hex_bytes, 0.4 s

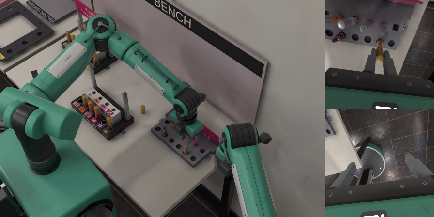R 168 1153 653, 0 100 0, 63 0 -78, 110. L 47 1328 915, 0 100 0, 69 0 -73, 16. Camera 1434, -2 78 62, 100 3 0

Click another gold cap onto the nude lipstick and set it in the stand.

7FF8018008008008000007FD7FB976800800800FFF
